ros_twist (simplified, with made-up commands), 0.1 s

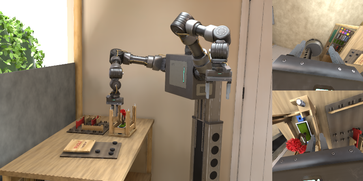R 491 -217 129, 1 0 -100, 80 -60 0, 16. L 281 610 383, -1 0 -100, 89 -46 -1, 80. Base. Camera 1182 1769 618, -39 -91 -15, -92 39 2

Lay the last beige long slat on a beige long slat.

right_twist: {linear: {x: 0.009, y: 0.005, z: 0.225}, angular: {x: 0.01, y: -0.01, z: 0.09}}
right_gripper: {position: 0.016}
left_twist: {linear: {x: 0.000, y: 0.000, z: 0.000}, angular: {x: 0.00, y: 0.00, z: 0.00}}
left_gripper: {position: 0.080}
cmd_vel: {linear: {x: 0.000, y: 0.000}, angular: {z: 0.00}}
